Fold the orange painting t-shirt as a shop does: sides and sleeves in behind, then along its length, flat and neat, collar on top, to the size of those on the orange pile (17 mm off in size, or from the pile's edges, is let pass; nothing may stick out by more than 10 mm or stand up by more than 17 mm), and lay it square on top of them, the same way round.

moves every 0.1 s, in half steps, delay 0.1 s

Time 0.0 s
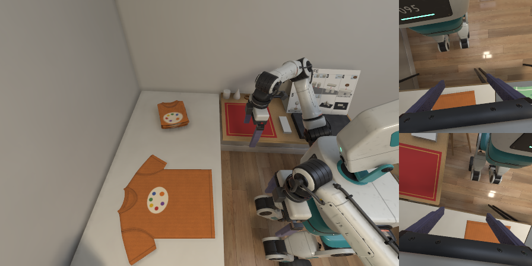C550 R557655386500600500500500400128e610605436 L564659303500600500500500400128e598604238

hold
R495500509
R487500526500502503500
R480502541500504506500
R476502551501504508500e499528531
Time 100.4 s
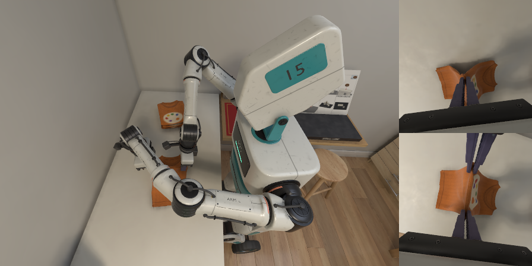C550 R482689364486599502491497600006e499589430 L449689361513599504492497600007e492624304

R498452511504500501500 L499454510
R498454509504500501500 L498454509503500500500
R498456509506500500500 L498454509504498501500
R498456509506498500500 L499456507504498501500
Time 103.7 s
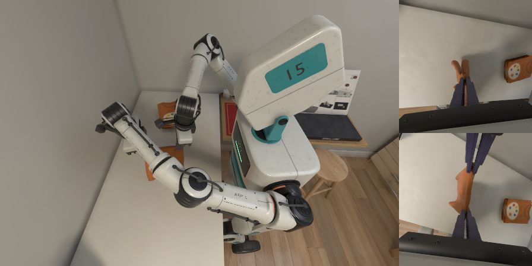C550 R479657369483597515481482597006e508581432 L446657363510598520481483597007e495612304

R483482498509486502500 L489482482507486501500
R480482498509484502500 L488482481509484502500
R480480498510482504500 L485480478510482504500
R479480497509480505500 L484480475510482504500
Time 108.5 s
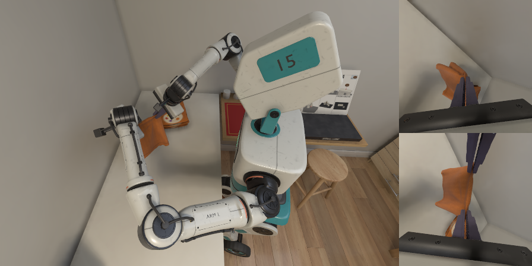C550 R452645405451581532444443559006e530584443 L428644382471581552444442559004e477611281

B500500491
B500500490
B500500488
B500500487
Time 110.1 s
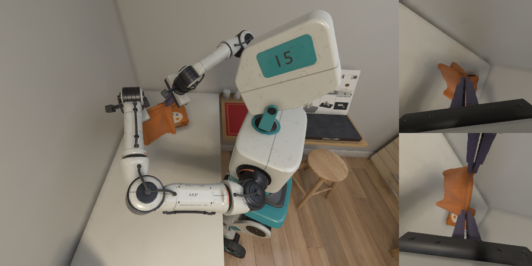C550 R462645426457581540455443568006e546584449 L434644407480581555455442568004e465611300

B500500485
B500500485
B500500485
B500500486
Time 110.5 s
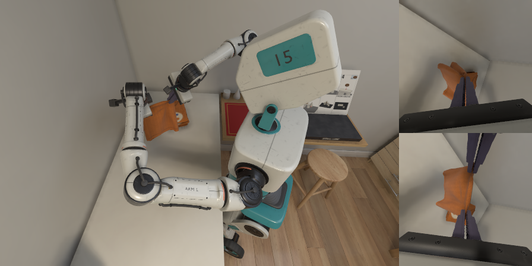C550 R466645432460581542459443571006e552584451 L437644415483581556459442571004e462611306

B500500488
B500500489
B500500490
B500500491
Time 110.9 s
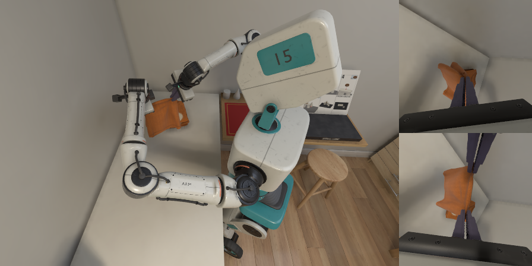C550 R469645436461581544461443572006e555584452 L439644420485581557462442572004e460611310

B500500492
B500500493
B500500495
B500500497
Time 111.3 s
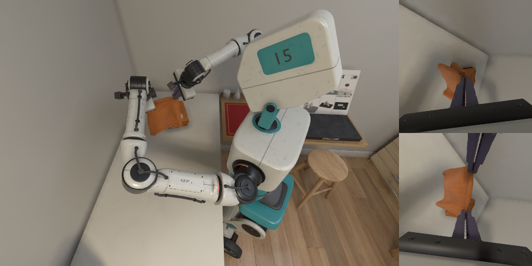C550 R471645438462581545463443573006e557584452 L441644423487581557464442573004e459611313

hold
hold
hold
hold
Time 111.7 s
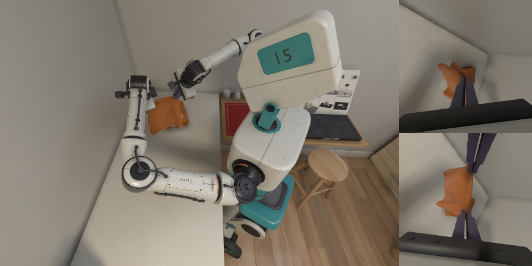C550 R471645439462581545463443573006e557584452 L441644423487581557464442573004e459611313

hold
hold
hold
hold
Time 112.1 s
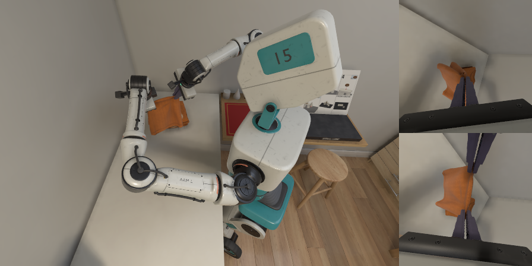C550 R471645439462581545463443573006e557584452 L441644423487581557464442573004e459611313

hold
hold
hold
hold
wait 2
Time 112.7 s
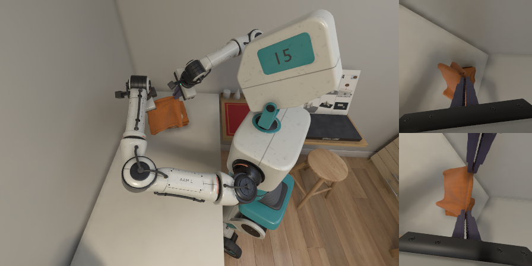C550 R471645439462581545463443573006e557584452 L441644423487581557464442573004e459611313

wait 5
B497500500
B487500500
B471500500
B458500500
B451500500
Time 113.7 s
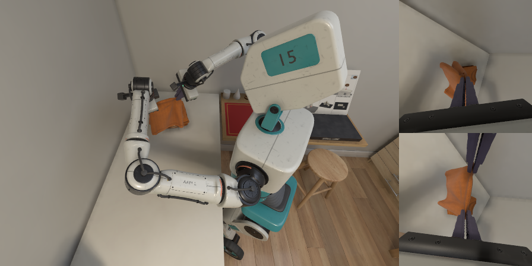C550 R478645434463581544463443573006e566584446 L448645419487581557464443573004e468611307

B452500500
B461500501
B476500501
B492500499
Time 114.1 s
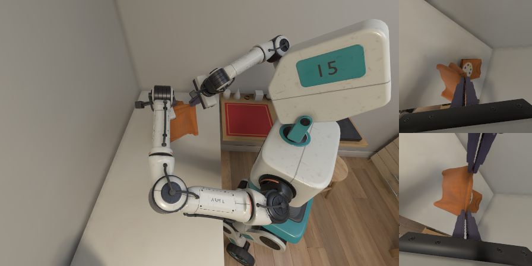C550 R495644423462581545463442573006e581584436 L465644407486581558464442573004e483611297

B501500491
B503500479
R501500501 B501500467
L504498501 B500500456
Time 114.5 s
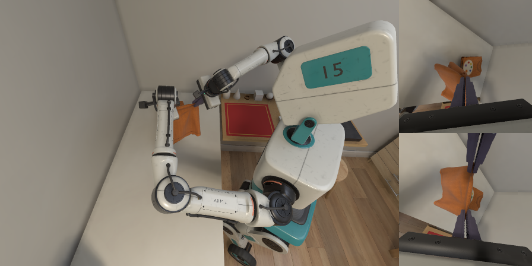C550 R498645427464581546466443575006e586584438 L467645413490581558467442575004e480611304

B499500446
R501500501 L500500503 B499500438
B500500432
L501500501 B500500428
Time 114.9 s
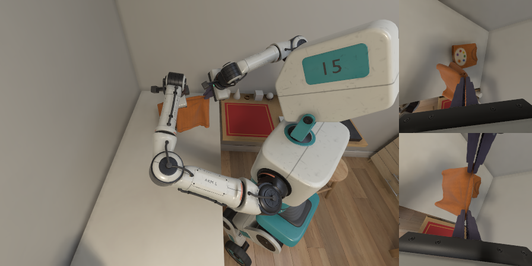C550 R512645441472581551478443579006e599584438 L480644432498581559478442579004e476611321

R501500501 B500500426
B500500426
B500500429
B500500434
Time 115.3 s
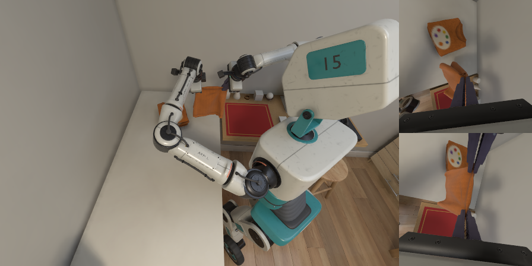C550 R537645459484581556496443582006e621584436 L504645457511581558497442582004e475611349

B500500440
B500500448
B500500459
R497500500 L499498499 B500500471
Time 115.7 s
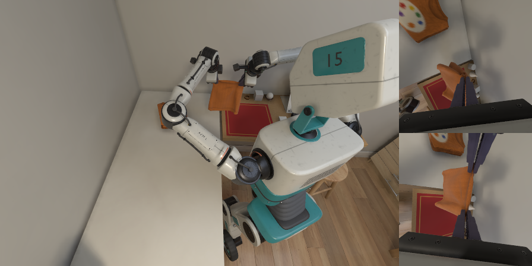C550 R560645468494581558512443581006e639584430 L527645473522581554512442581004e478611373

B500500483
R496500499 L496500499 B502500494
L496500499 B512500500
B528500501
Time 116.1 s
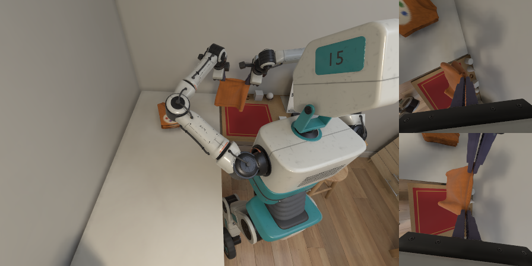C550 R567645471498581559517442580006e642584429 L534644478525581553517442580004e479611381

L499504504 B541500500
B545500500
B540500500
B526500500
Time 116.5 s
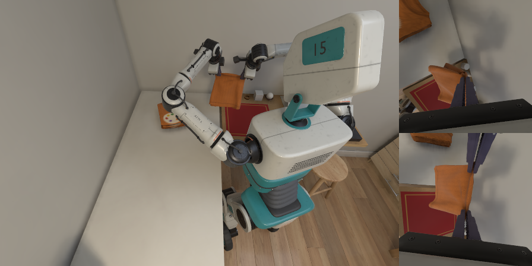C550 R562645486498581558517443580006e638584443 L529645492525581553517442580004e475611394

B509500502
R502496494 B501500512
B503500527
R497500500 B509500542
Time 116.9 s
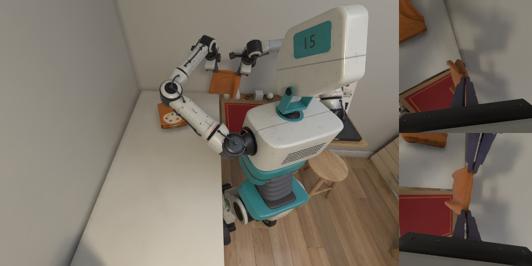C550 R557645491496581559515442580006e632584452 L524644497524581554515442580004e471611397

L495504503 B513500555
R497500500 B514501563
L498498496 B515501566
B515501564
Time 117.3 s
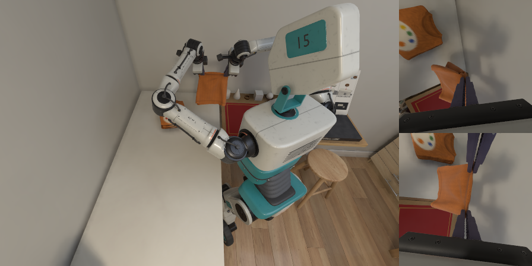C550 R536645489488581557502443582006e618584460 L503644490516581557503442582004e466611384

B513501559
L501500501 B511500549
B508500535
L503500503 B504500518
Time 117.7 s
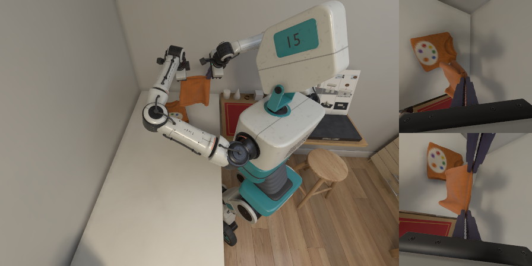C550 R511645482478581554488443581006e598584469 L478644476505581559488442581004e462611366

R503500503
hold
L501498501
L500500500
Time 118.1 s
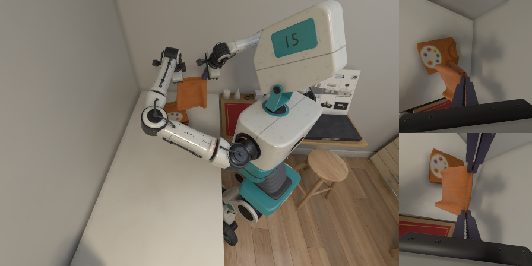C550 R508645481476581553485443581006e594584470 L475644474503581559486442580004e462611363

hold
hold
hold
hold
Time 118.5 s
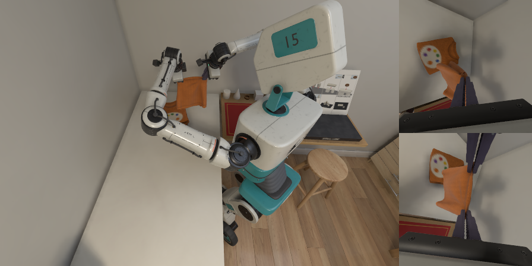C550 R508645481476581553485443581006e594584470 L475644474503581559486442580004e462611363

hold
hold
hold
hold
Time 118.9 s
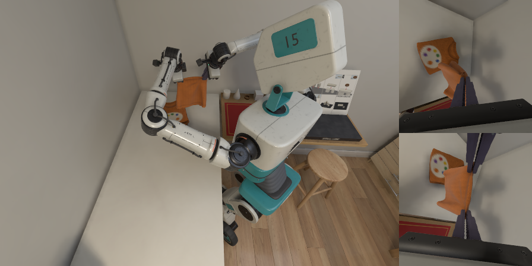C550 R508645481476581553485443581006e594584470 L475644474503581559486442580004e462611363

hold
hold
hold
hold
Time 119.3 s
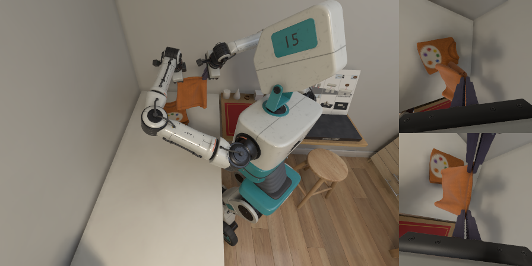C550 R508645481476581553485443581006e594584470 L475644474503581559486442580004e462611363

hold
hold
hold
hold
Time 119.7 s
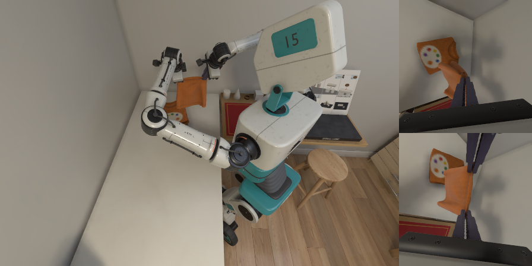C550 R508645481476581553485443581006e594584470 L475644474503581559486442580004e462611363

hold
hold
hold
hold
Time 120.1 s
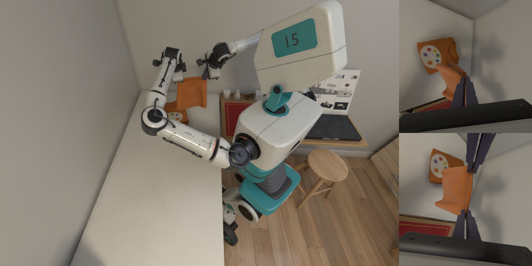C550 R508645481476581553485443581006e594584470 L475644474503581559486442580004e462611363

hold
hold
hold
hold
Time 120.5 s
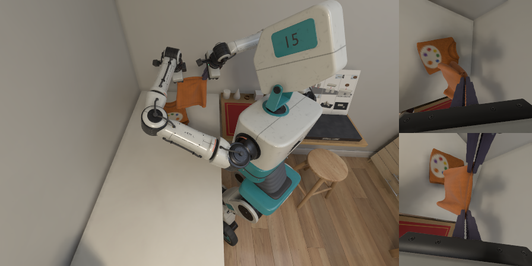C550 R508645481476581553485443581006e594584470 L475644474503581559486442580004e462611363

hold
hold
hold
hold
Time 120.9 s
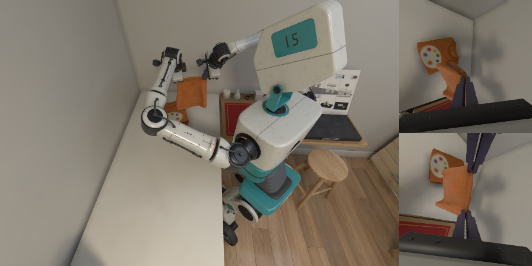C550 R508645481476581553485443581006e594584470 L475644474503581559486442580004e462611363

hold
hold
hold
R496500502500498500500 L496500502500498500500
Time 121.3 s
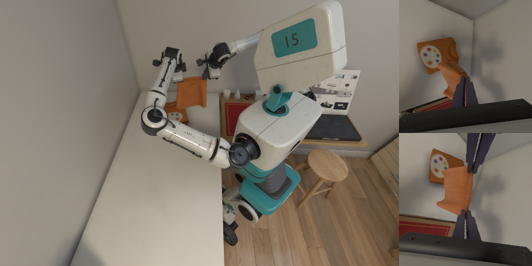C550 R508645481476581553485443581006e594584470 L475644474503581559486442580004e462611363

R495498503 L493502502500496500500
R490498505501498501500 L490502505
R488500505503498500500 L488500505503498500500
R485500508503498500500 L486500506
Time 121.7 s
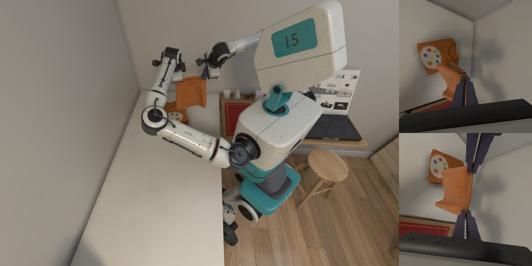C550 R506645481475581554484442580006e593584470 L473645475502581559484442580004e462611364

R484500509504498501500 L483500507503498500500
R479500511504498501500 L481500510504498501500
R478500513504500501500 L477500511506498502500
R475500513506498502500 L475500513507498501500
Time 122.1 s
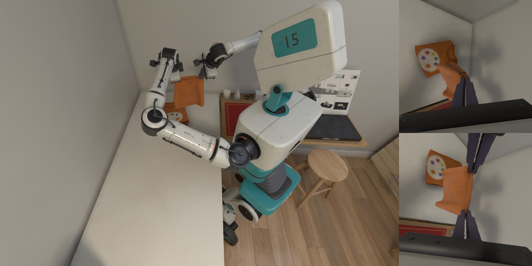C550 R502645484474579555484440578006e590586469 L469645477501579561484440578004e461613364

R474500514507498501500 L474500514
R473500516507498501500 L473500516507500501500
R470500519506498502500 L471500517507498501500
R470498522507498504500 L468498517507498501500
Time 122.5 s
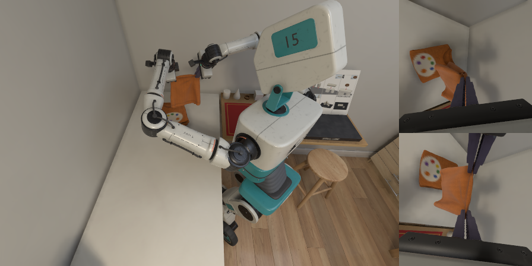C550 R496645487473576559483436575006e586588468 L463645480500576565484436575004e461615364

R470500522509498502500 L471500520509498502500
R467502522509498502500 L469502520509498502500e499506504
R469500523509498502500 L467500522509498502500e500504506
R469500526510498501500 L467498525511498502500e499508507
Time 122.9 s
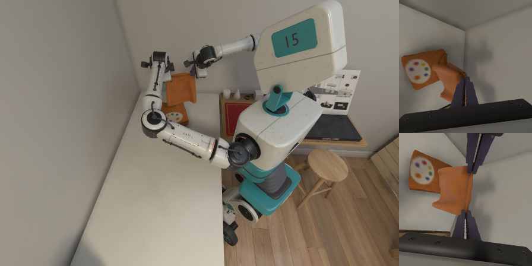C550 R490645491471573562484432572006e582589467 L457645484499573568484432572004e461616365

R468500527511498502500 L467500525511498502500
R468500527510498504500 L466502526510498504500
R468502527510500504500 L468502527510498504500
R468502530510500504500 L469502529511498502500
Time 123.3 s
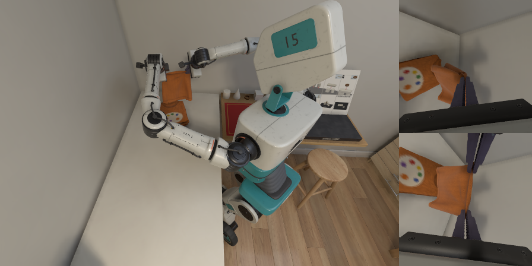C550 R482645498470567567484427566006e575594464 L449645490496567574485426566004e461620368

R468500530511498502500 L468502530511498502500
R471502530511498502500 L469500532511500502500
R469502532513500503500 L471500533511500502500
R471504536513500503500 L468504536513498503500
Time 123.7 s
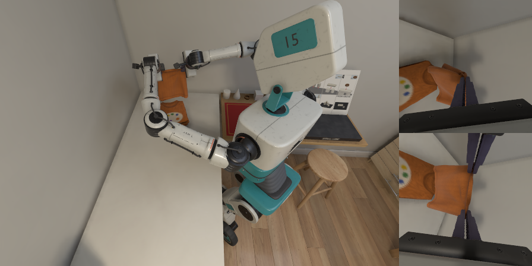C550 R475646504468562572485422561006e571597463 L443646496496562579485422561004e461623372

R470504537514500505500 L468506539514500505500
R471508539514500505500 L471510539514500505500
R472510537513498503500 L474510538513498503500e510516528
R479512532511498502500e483534504 L478510534511498502500e507514525
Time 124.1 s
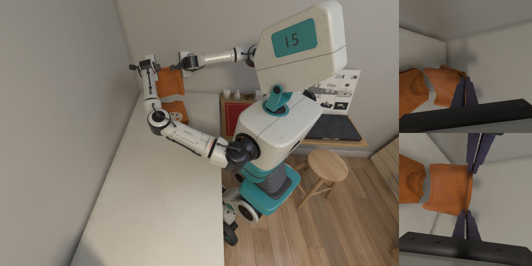C550 R468647513467553578487415552006e565605461 L436648505494553585488415552004e463628379

R486514528509500502500e488532508 L485514526509500502500e508516521
R491520519506500502500e492526509 L491518519507500501500
R495524512504500501500e497528513 L495524512
R498530509504500501500e498524511 L498530509504500501500
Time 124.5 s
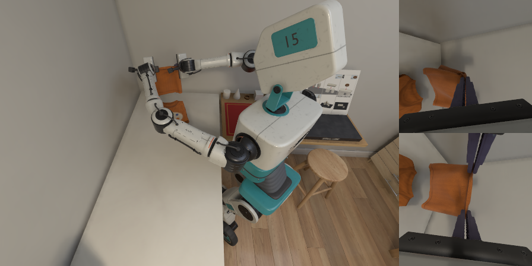C550 R465650518466548581488413547006e563610462 L433651510493548587488413547004e465631383

R501536508 L499536507
R499536504 L499536504
R499532501 L500532503
R500528500 L499528501
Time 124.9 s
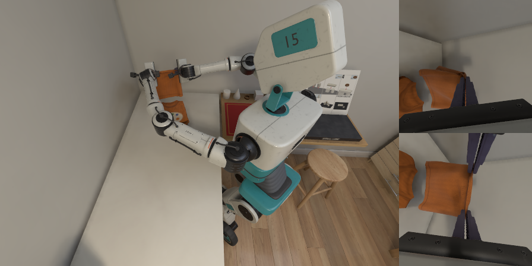C550 R465658520466547582489412546006e562615464 L432658512493547588489412546004e465636383

R500526500 L500526500
R500524500 L500524500
R500520500 L499520499
R500516500e503516508 L500518500
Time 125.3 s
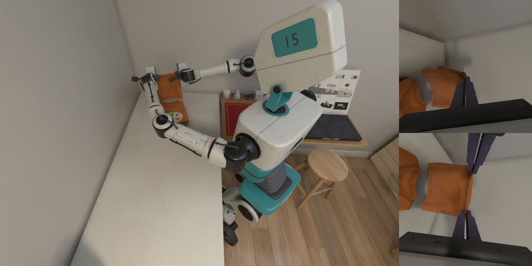C550 R465665520466547582489412546006e561618465 L432665512493547588489412546004e465640383

R500514500e501518508 L500514500
R501512501e500512506 L500510500
R500506500 L500506500
L500504500
